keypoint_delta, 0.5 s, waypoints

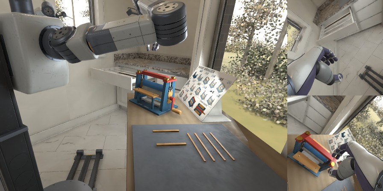R 44 41 857, 0 100 0, 65 0 76, 37, tips 15 21 124, 24 72 125, 6 73 125, -10 40 66, -21 39 60. L -570 38 1177, 0 100 0, -28 0 -96, 42, tips 15 -18 125, 21 -75 125, 4 -76 125, -12 -76 122, -27 -78 109. Base. Camera 1258, 2 35 94, 100 -4 0

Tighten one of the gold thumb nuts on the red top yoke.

R502495492500499498498500499t501500500i500500500m500500500r500500500l500500500 L499500501500501496503501504t500501500i500501501r500500500 B500500500
